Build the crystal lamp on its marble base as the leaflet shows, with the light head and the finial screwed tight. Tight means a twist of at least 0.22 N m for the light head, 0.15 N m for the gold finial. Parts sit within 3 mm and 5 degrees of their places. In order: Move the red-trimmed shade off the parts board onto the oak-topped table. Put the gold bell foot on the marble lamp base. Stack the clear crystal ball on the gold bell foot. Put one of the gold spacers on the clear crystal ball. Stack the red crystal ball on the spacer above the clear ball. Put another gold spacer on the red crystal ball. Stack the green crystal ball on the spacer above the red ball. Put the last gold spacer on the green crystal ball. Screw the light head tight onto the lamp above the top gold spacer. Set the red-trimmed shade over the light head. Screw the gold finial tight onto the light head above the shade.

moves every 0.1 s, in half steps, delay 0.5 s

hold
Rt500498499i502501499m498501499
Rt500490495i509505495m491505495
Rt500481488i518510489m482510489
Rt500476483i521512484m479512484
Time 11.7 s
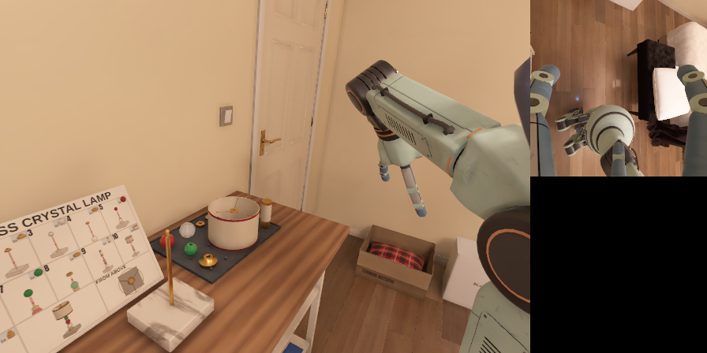C521 R587552398562576521552480417142t500418647i571541647m429541647e572534306

Rt500481485i517510486m483510486
Rt500491491
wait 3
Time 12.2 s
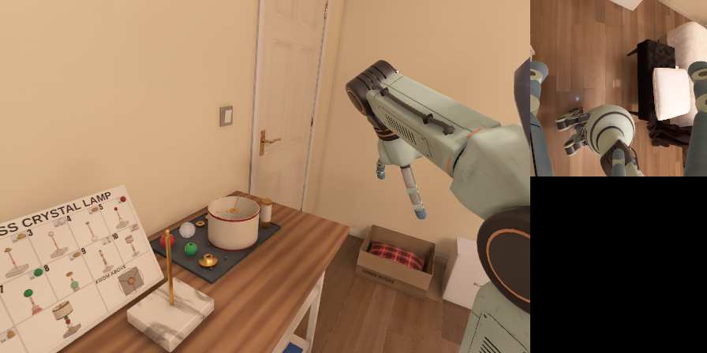C521 R587552398562576521552480417142t500396633i589551635m411551635e572534306

R500498500
R500490500e504490500
R503480499e509478500
R503472499e513466500
R502466501e516458504
R502456501e518452505
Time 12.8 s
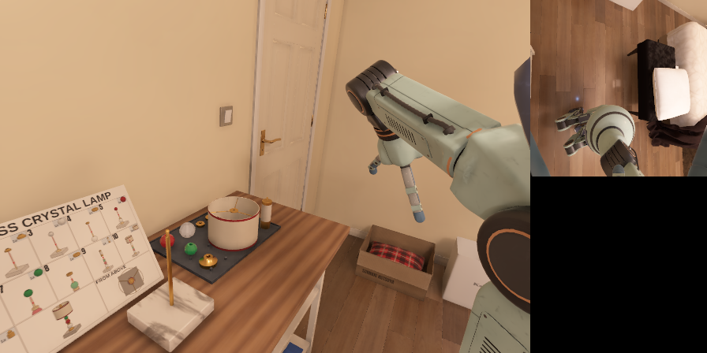C521 R587552398562576521552480417142t500392627i596555629m404555629e572534306

R500448500e517450506
R500452500e515452505
R500456500e513454504
R500458500e512456504
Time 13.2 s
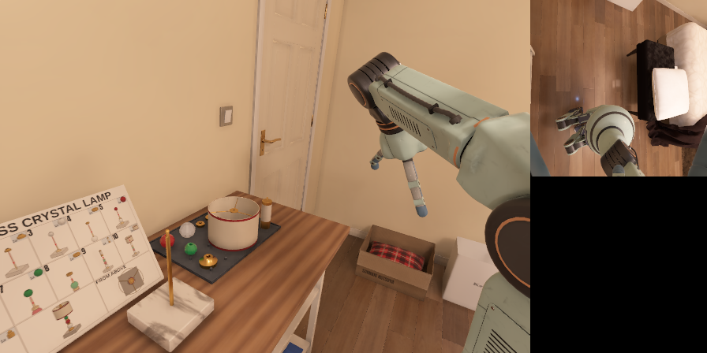C521 R587546398562576521552480417142t500392627i596555629m404555629e575527307

R499462502e512456504
R499462502e510456503
R500460500e507458504
R500460500e507458504
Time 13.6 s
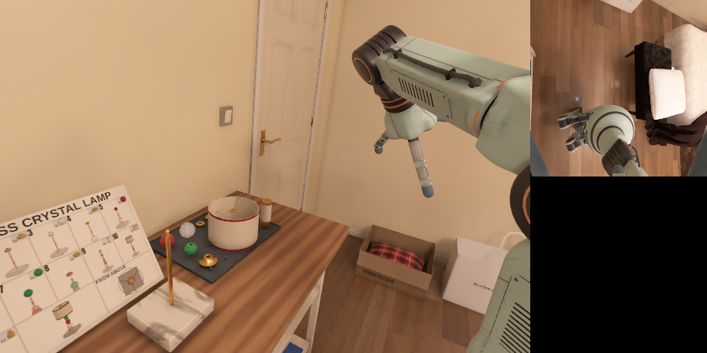C521 R587536398562576521552480417142t500392627i596555629m404555629e578517308

R497460501e505460503
R497460501e505460503
R500458500e504460502
R500460500e504460502
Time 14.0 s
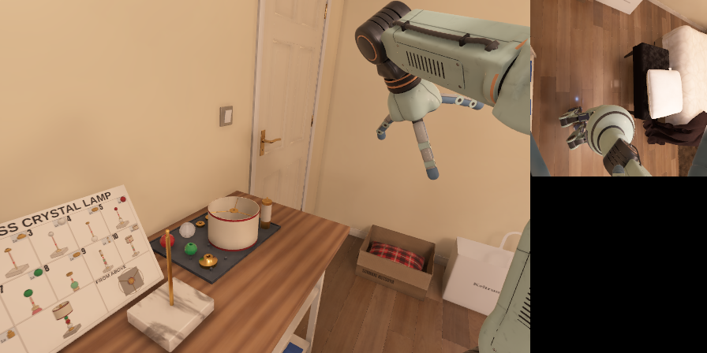C521 R587526398562576521552480417142t500392627i596555629m404555629e580507309

R500460500e504462502
R500460500e502460501
R500460500e502460501
R499460502e502458501
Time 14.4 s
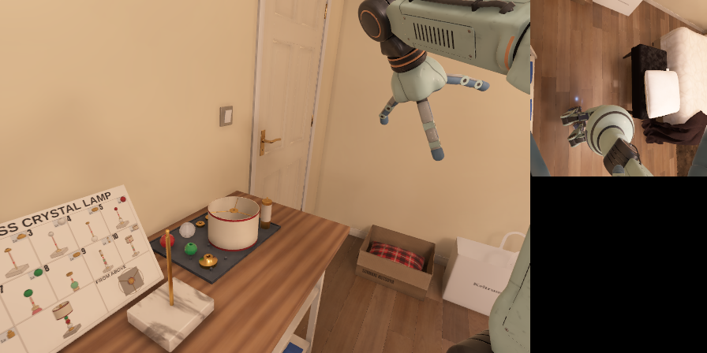C521 R587518398562576521552480417142t500392627i596555629m404555629e581498310

R497456501e502456501
R498460499e503456499
R500460500499500502500e503456499
R500460500e504454500
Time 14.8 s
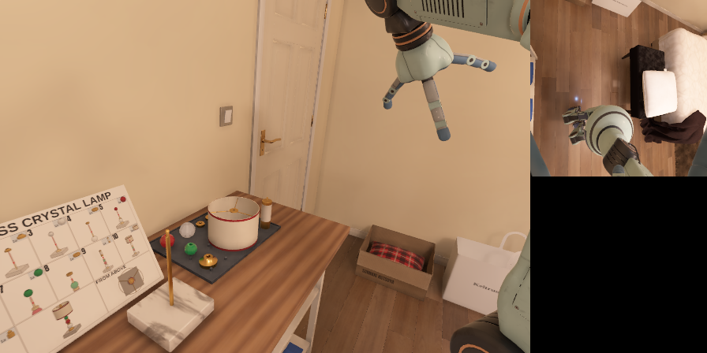C521 R587509398562576521552480417142t500392627i596555629m404555629e582490310

R500456500e504452500
R500460500e507452499
R500464500e508454497
R500470500e510456498
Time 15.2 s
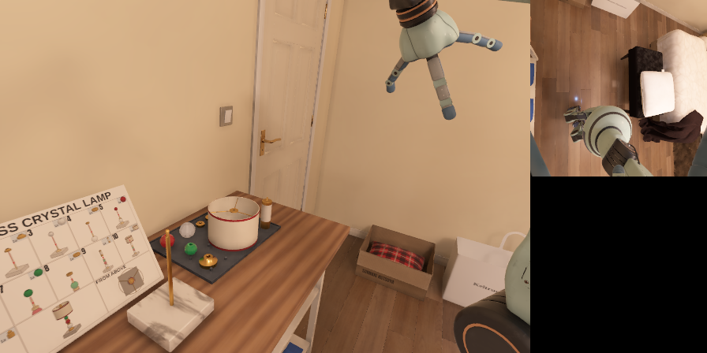C521 R587499398562576521552480417142t500392627i596555629m404555629e583480310

R500480500e507466499
R497488501501500498500e504482500
hold
R505498498
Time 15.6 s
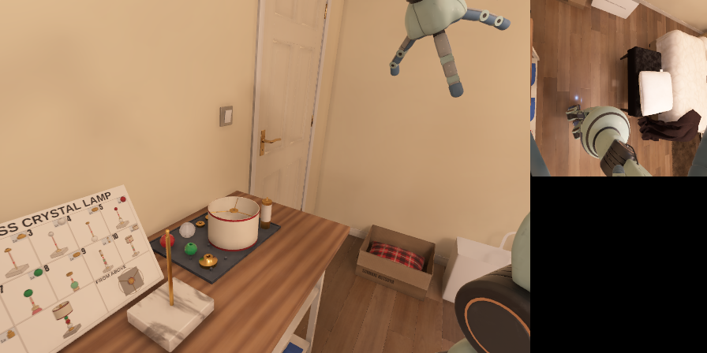C521 R587491398561576520552480417142t500392627i596555629m404555629e584470310

hold
hold
hold
hold
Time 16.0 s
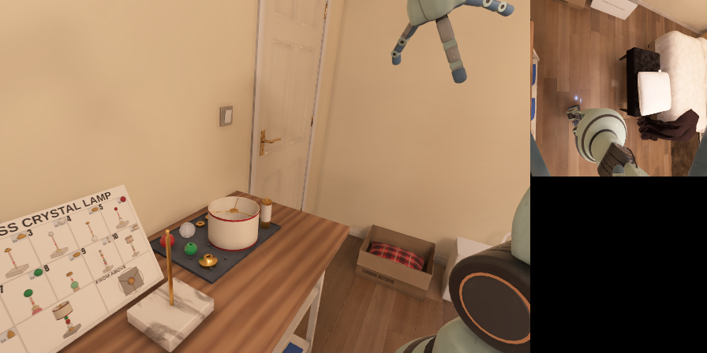C521 R586487398562576521552480417142t500392627i596555629m404555629e585465310

B501497499
B502494497
B502490494
B503486492
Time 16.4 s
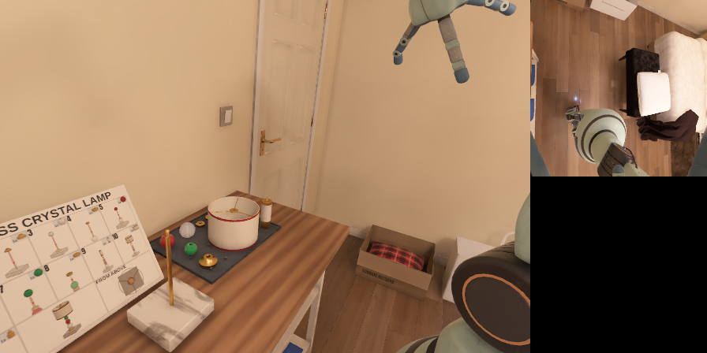C521 R587487398562576521552480417142t500392627i596555629m404555629e585466310

B504482490
B505478489
B506475487
B506473485
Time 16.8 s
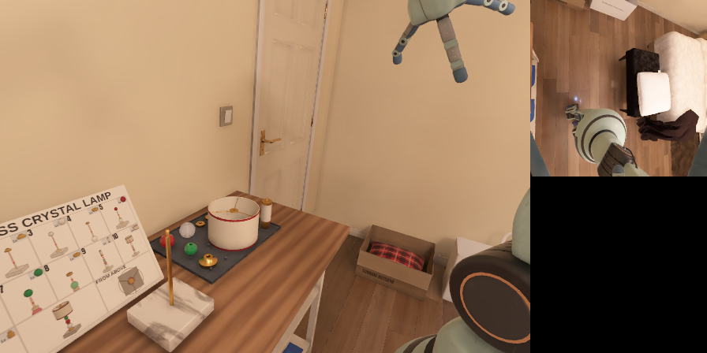C521 R587487399562576520551481416142t500392627i596555629m404555629e585466312

B507471484
B507467483
B508465482
B508464481
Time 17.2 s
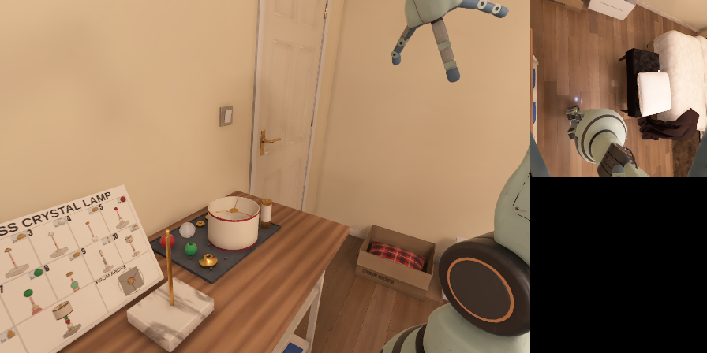C521 R590487408563576519549481415142t500392627i596555629m404555629e585466322

B508463480
B508462479
B509462479
B509462480
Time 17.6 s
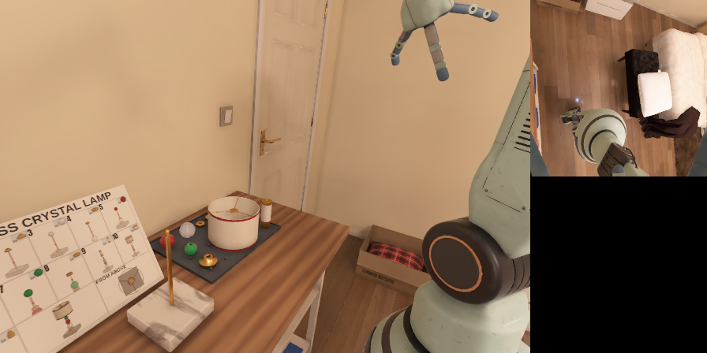C521 R595487423564576515544481412142t500392627i596555629m404555629e585466336

B508462480
B508463480
B508464481
B508466482
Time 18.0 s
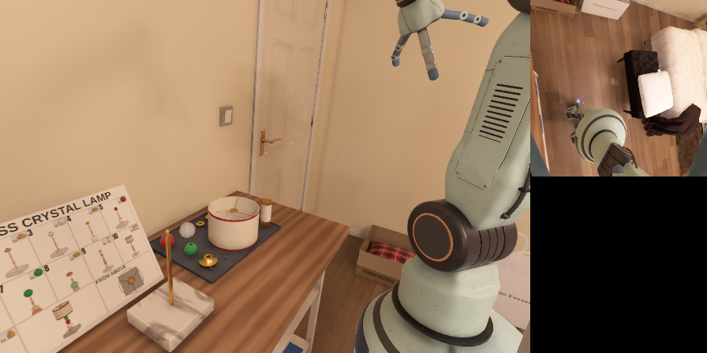C521 R602487439564576511538481410142t500392627i596555629m404555629e586466353

B507467482
B507470483
B506473485
B505476487
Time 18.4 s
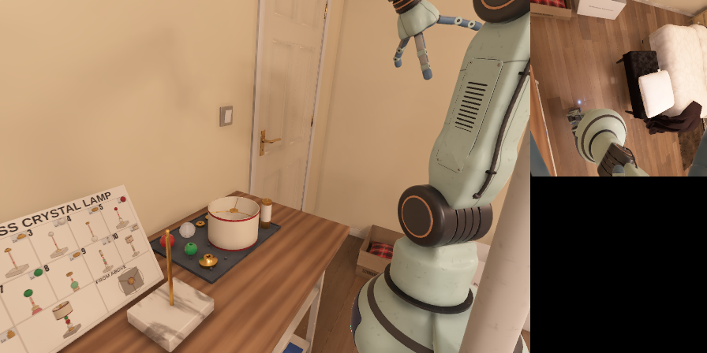C521 R609487455565576507533480408142t500392627i596555629m404555629e588466369

B505479489
B505482491
B503486493
B502490494
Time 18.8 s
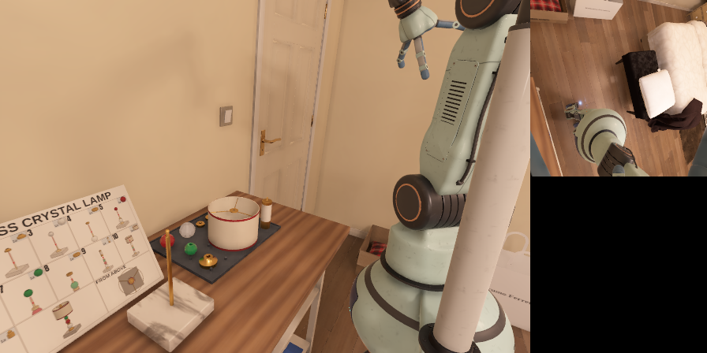C521 R616487467565576503528480406142t500392627i596555629m404555629e591466383

B501494496
hold
hold
hold
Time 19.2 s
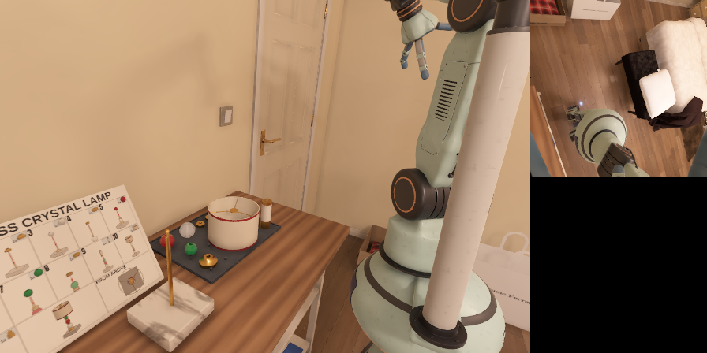C521 R620487474565576502525480405142t500392627i596555629m404555629e593466391

R490506511499494502500
R478516527496488503500
R460528545493480505500
R443538556492474507500
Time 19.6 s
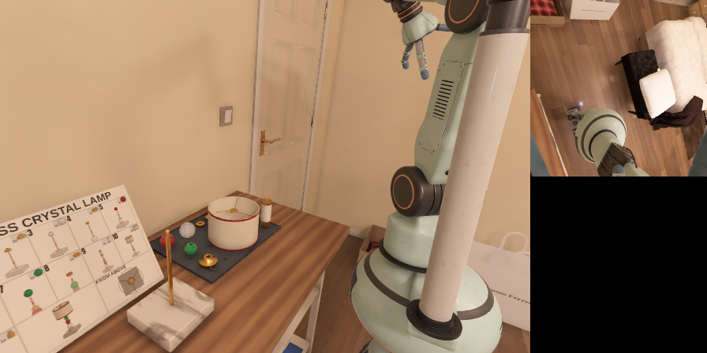C521 R622487476565576501524480405142t500392627i596555629m404555629e594466392

R434542561492470507500
R428546558489468508500
R423548555491466509500
R419552551491466509500
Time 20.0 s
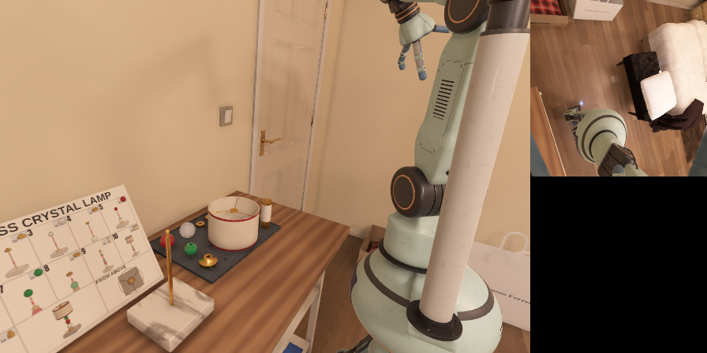C521 R618490479564577504531479407142t500392627i596555629m404555629e594465395

R418552544490470511500
R415552540490470511500
R413552535491470509500
R411554529491470509500
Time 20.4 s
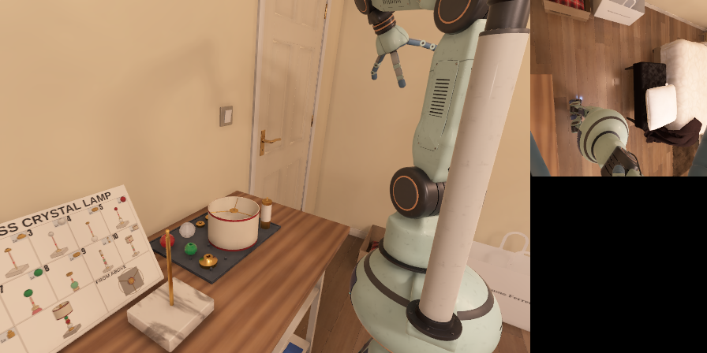C521 R601501494557581513555474420142t500392627i596555629m404555629e592465404

R411556525491470509500
R411556520488472510500
R410558515488472510500
R409560512491472509500
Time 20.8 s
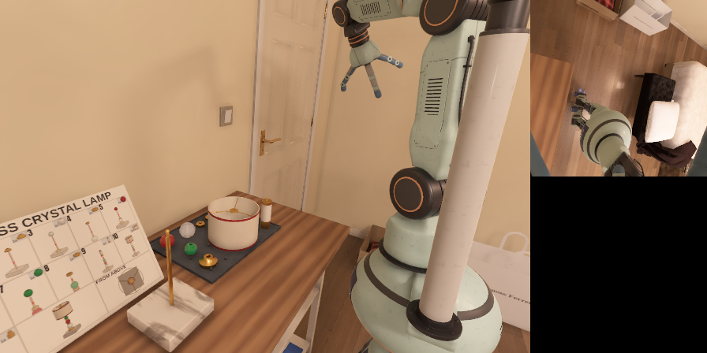C521 R582512503549585519572472437142t500392627i596555629m404555629e589466412

R410560506491474509500
R412560501490474511500
R411560498488474510500
R413560494489476508500
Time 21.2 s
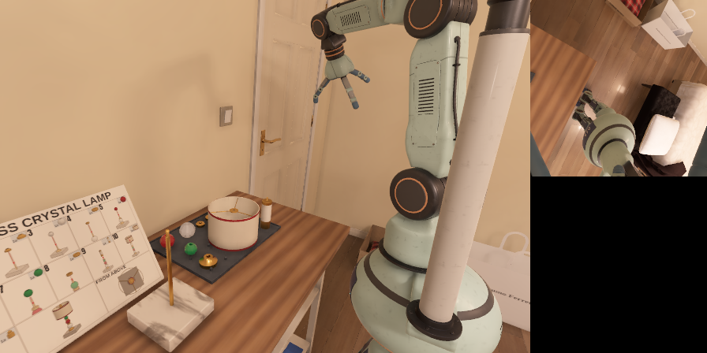C521 R565523507541589521584472453142t500392627i596555629m404555629e584467420

R413564490491476509500
R413566486490476511500
R417564483488478510500
R420566480488478510500
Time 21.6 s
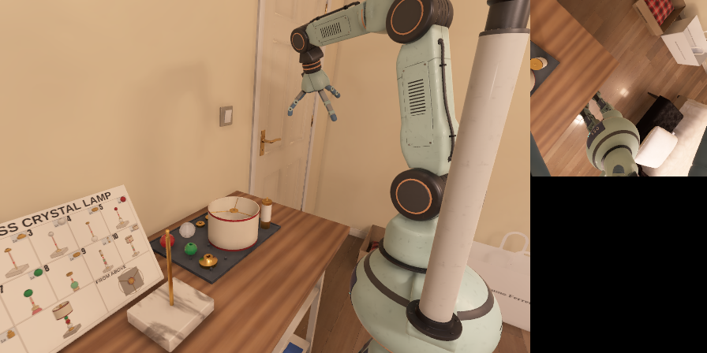C521 R545536508531593521593475473142t500392627i596555629m404555629e577470426

R422568477490480511500
R421570474491480509500
R425570471489480508500
R428572470488480510500
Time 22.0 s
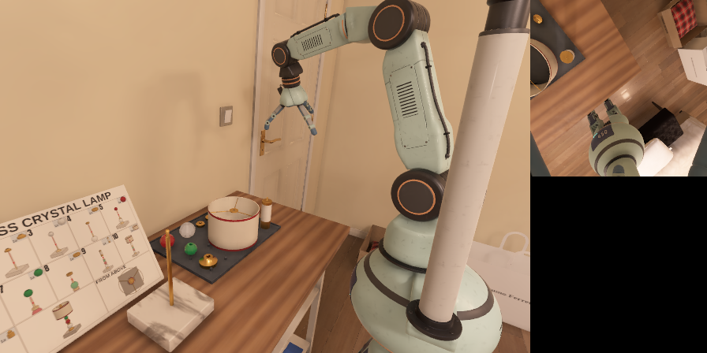C521 R526550505523596518597479492142t500392627i596555629m404555629e569474431

R430576469490482511500
R432578466490484511500
R437580466488484510500
R442582469488486510500
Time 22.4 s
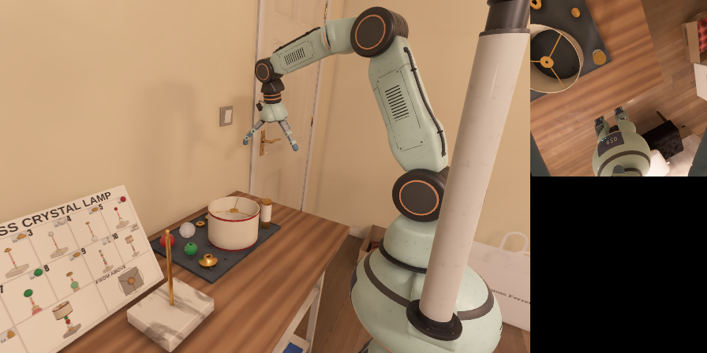C521 R506567498514598513598485511142t500392627i596555629m404555629e560479435

R449582472491488509500
R460572478494492508500
R475550487495496506500
R487530494496498504500
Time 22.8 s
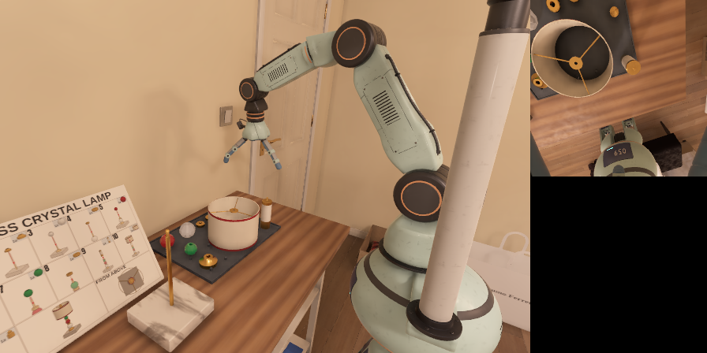C521 R491584491506600506597492524142t500392627i596555629m404555629e551485439

R496514498498498504500
hold
hold
hold
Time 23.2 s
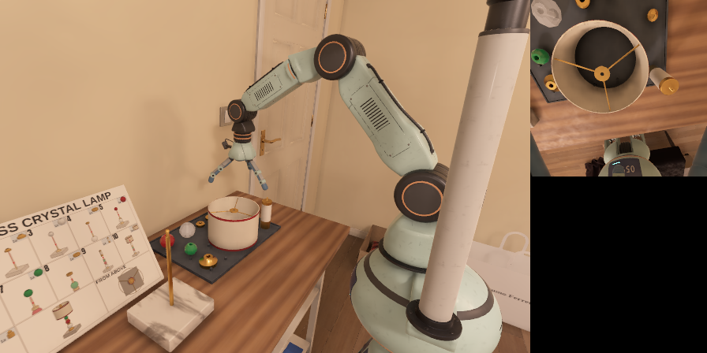C521 R483598486502600501595498530142t500392627i596555629m404555629e543492442

hold
R487512491
R476524481500498500500
R479544483
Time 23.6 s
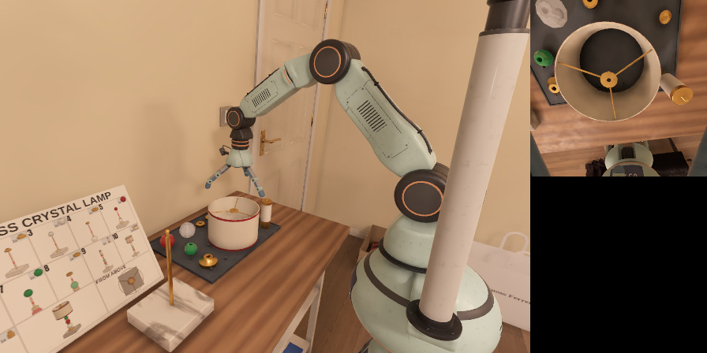C521 R482601485500600500595500532142t500392627i596555629m404555629e543493442

R491562491500498500500
R498570499500498500500
R500566500500496500500
R500554500
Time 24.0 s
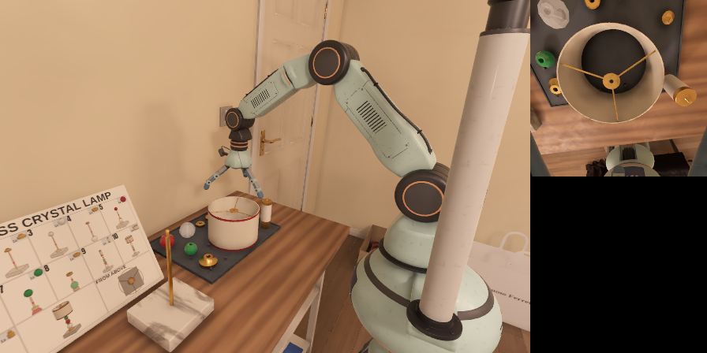C521 R478604483500600500595500532142t500392627i596555629m404555629e541494442

R500540500
R500520500
hold
hold
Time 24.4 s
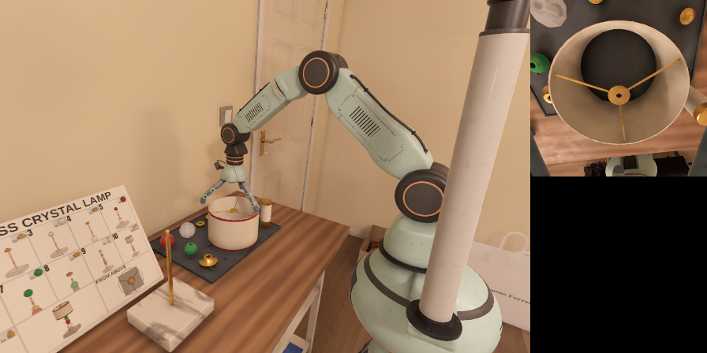C521 R478619482501600500594499534142t500392627i596555629m404555629e535501445

hold
Rt500505505i495497504m505497504
hold
Rt500505504
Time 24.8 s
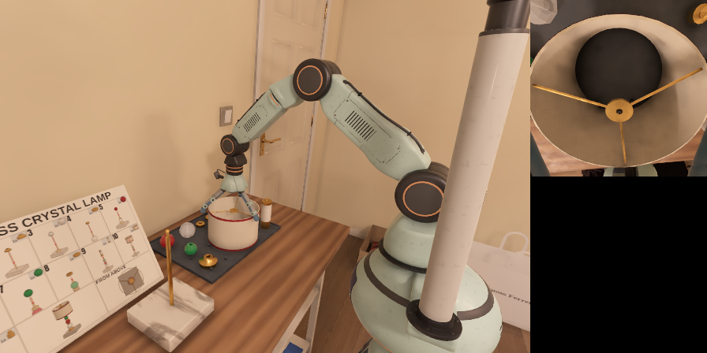C521 R478623482500600500594500534142t500392627i596555629m404555629e534504446

Rt500507506i496498502m504498502
Rt500507505
Ri496498502m504498502
Rt500501500i496498503m498501499
Rt500502501i498499502m502499502
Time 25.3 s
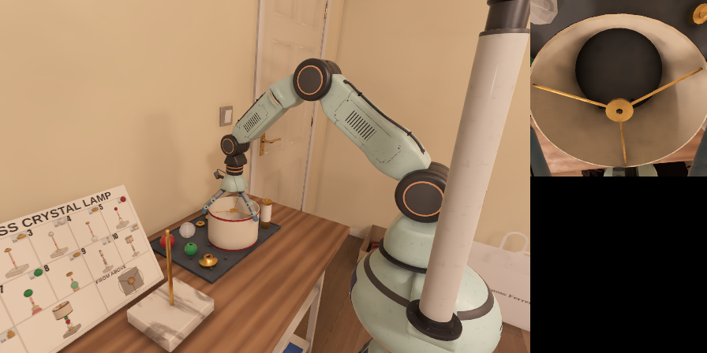C521 R478623482500600500594500534142t500396632i591553632m409553632e534504446

Rt500506503i494496504m507495505
R500500500t500510506i489494507m513492509
R500494500t500511506i488493508m513493508
R500482500500498500500
R506462496i489493507m511493507
R522444487500496500500
R547448474500494500500
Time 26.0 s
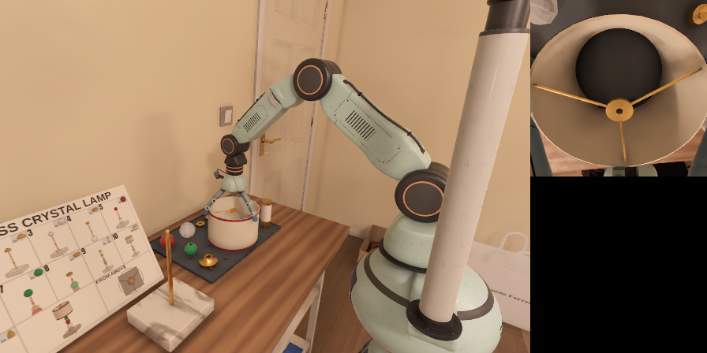C521 R478623482500600500594500534142t500403636i587550635m412551634e534504446

R572472460500492500500
R590490454498492499500
R598496455498492499500
R600498465498492499500
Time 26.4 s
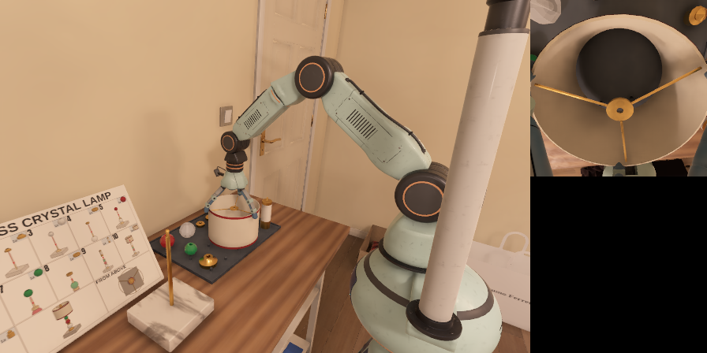C521 R480615481500600500593500536142t500403637i586550635m413551634e537498443

R601500477498492499500
R606500490499492497500
R605498506501492498500
R604504516501492498500
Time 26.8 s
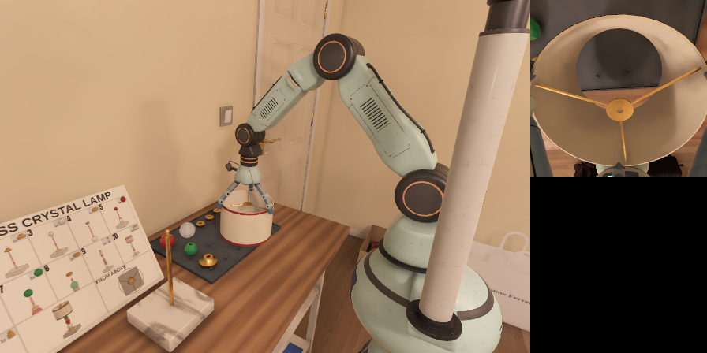C521 R498611472500600500591500541142t500403637i586550635m413551634e549486437

R598516523499492497500
R578534519499494497500
R541556512501494498500
R515558505
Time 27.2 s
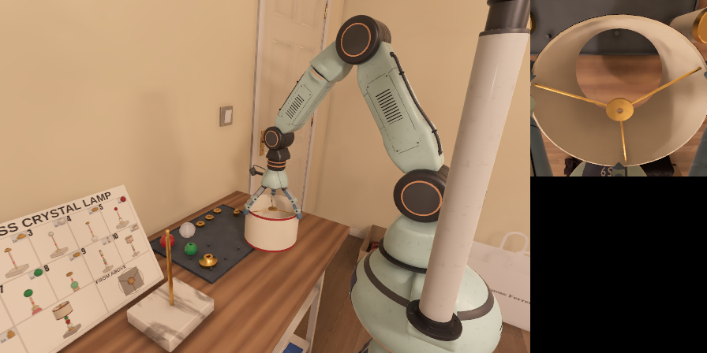C521 R521611470499600500588501547142t500403637i586550635m413551634e560478435

R502538501
R500516500500500500500
hold
R500502500
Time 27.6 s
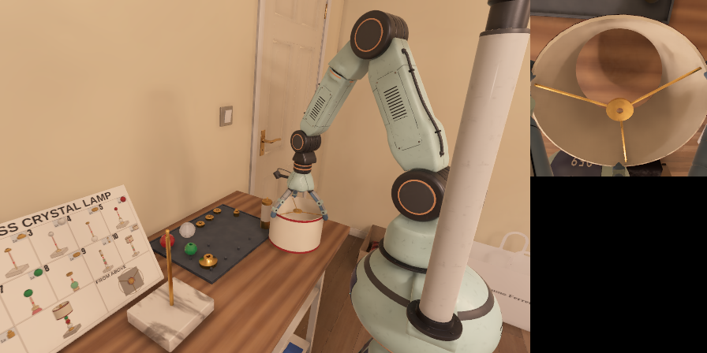C521 R537617474500600500586500551142t500403637i586550635m413551634e563479441

hold
hold
R500500500t500505503i495496504m505496504
R500494500t500499500i500500501m500500501
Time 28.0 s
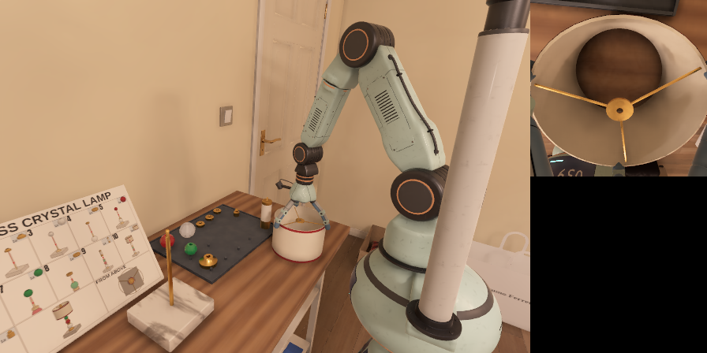C521 R537624474500600500585500552142t500403637i586550635m413551634e561482444

R500476500t500498498i502501498m498501498
R500458500t500496496i503502497m496502497
R500454500t500490491i509505492m493504495
R500464500i508505494
R499480502m497502497
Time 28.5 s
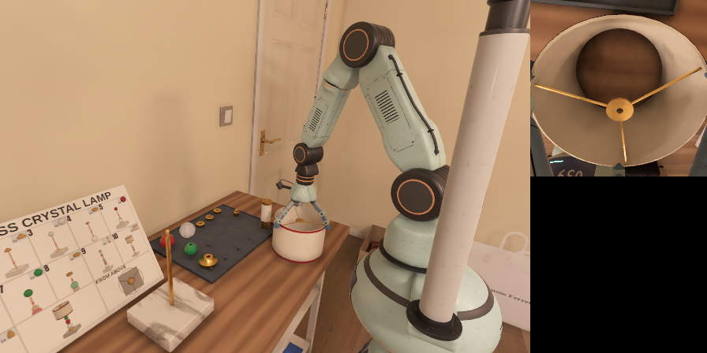C521 R537623474500600500585500552142t500402636i588551635m411552634e561482444

Ri503502498
R500500500
hold
Rt500500503i495497505m505497506
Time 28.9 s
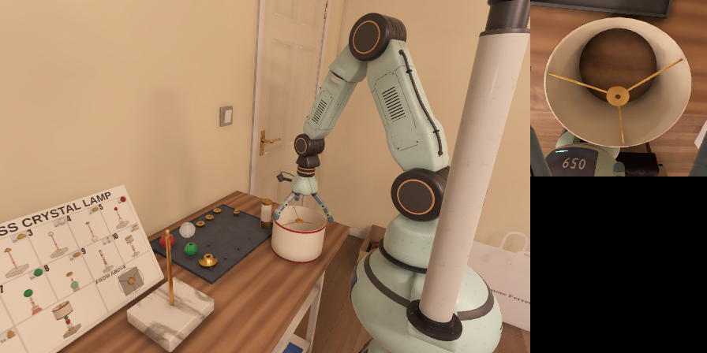C521 R537614474500600500585500552142t500393628i594555630m404556628e566477438

Rt500514512i484490513m513492511
Rt500525517i483490514m518489513
Rt500518512i482489512m518489512
Rt500512507i481489510m519489510
Ri485491507m520489508
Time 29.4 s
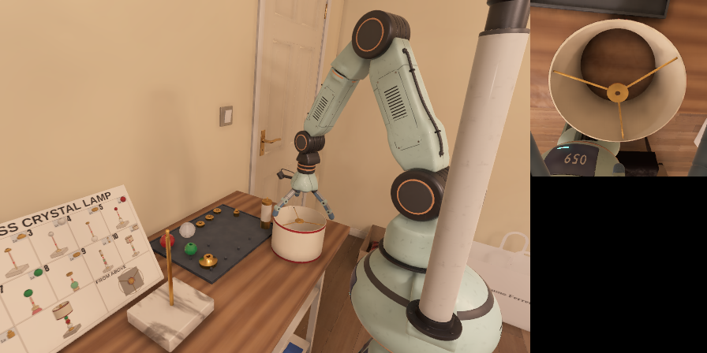C521 R537614474500600500585500552142t500392627i596556629m407554630e566477438

Rt500502501i487493504m520488506
Rt500501500i491495502m520488504
Rt500503501i492496501m520488503
Rt500506502i493496501m521488501
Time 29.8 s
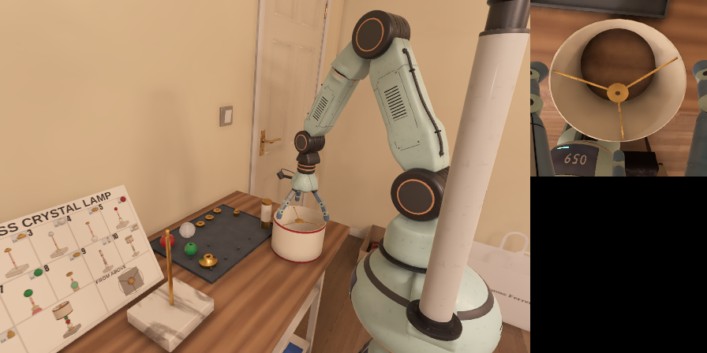C521 R537614474500600500585500552142t500413644i574543645m427542646e566477438

Rt500507502i493496500m520488499
Rt500507501i494496499m520489497
Rt500507500i494497499m520489495
R500496500t500508501i494497499m519489494
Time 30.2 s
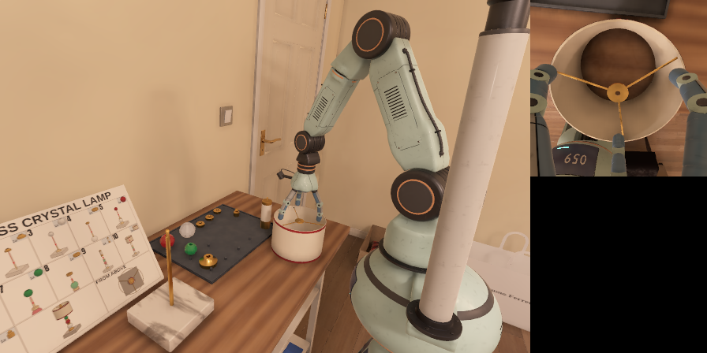C521 R537614474500600500585500552126t500416645i561535649m449529652e566477438

R498478499504498502500t500511500i494496498m518489492
R495458497509496504500t500513499i494496498m518490490
R475454487515486505500t500510499m517490489
R454466477519478507500m516491488
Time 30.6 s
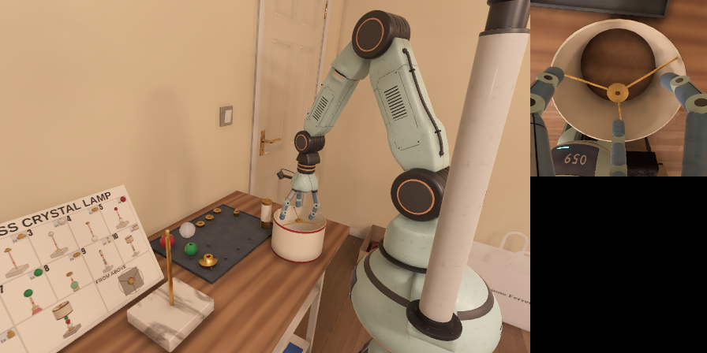C521 R537614474500600500585500552091t500426647i552530649m476514650e566477438

R435490469517472506500m515492487
R427512468514470507500m514492486
R420526467512468508500m510494487
R418532463511468510500m506496489
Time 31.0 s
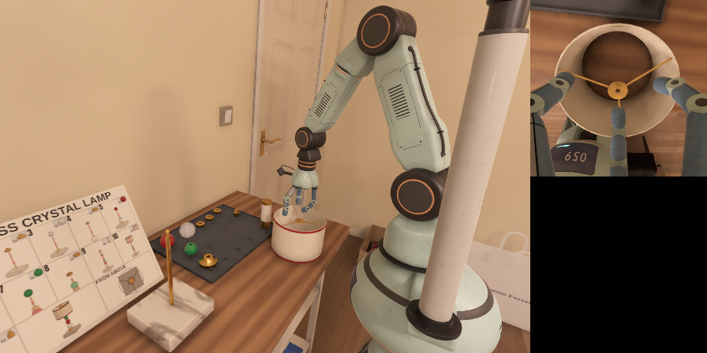C521 R536608474498600505584499555063t500439647i545526647m496502641e570473431

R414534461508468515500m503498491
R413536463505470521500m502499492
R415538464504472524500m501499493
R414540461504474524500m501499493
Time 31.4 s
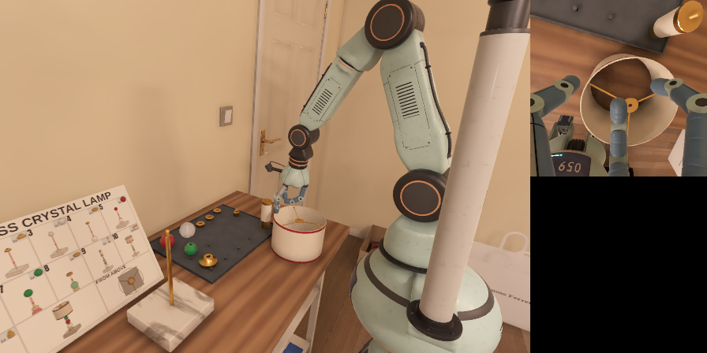C521 R522607467491598516571495571067t500442647i544525647m514492626e565474427

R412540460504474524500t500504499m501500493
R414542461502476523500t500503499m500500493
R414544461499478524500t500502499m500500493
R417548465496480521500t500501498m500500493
